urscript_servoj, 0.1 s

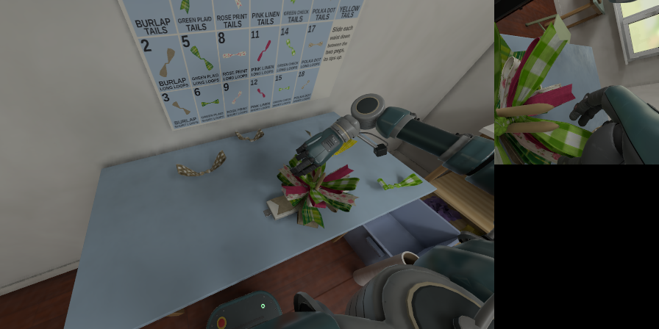R joints 80 88 -83 105 137 -76 -122, 412 -295 999, 38 31 -87, -53 84 7, 49, tips 15 13 125, 24 77 126, 6 77 126, -10 42 58, -22 41 52. Torso joints 689. Base. Head -17 49. Camera 127 -29 1408, 63 -19 -75, -30 -96 0
servoj([1.3920, 1.5397, -1.4421, 1.8289, 2.3962, -1.3347, -2.1318])
rq_move(125)
set_thumb([0.015, 0.013, 0.125])
set_index([0.024, 0.077, 0.126])
set_middle([0.006, 0.077, 0.126])
set_ring([-0.010, 0.042, 0.058])
set_little([-0.022, 0.041, 0.052])
set_torso([0.689])
set_base([0.000, 0.000, 0.0000])
set_head([-0.3008, 0.8495])

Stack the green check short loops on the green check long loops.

servoj([1.4122, 1.5641, -1.4113, 1.7997, 2.4124, -1.4039, -2.1289])
rq_move(77)
set_thumb([0.015, 0.005, 0.124])
set_index([0.024, 0.087, 0.125])
set_middle([0.006, 0.088, 0.125])
set_ring([-0.010, 0.041, 0.064])
set_little([-0.021, 0.040, 0.057])
set_base([0.000, 0.000, 0.0002])
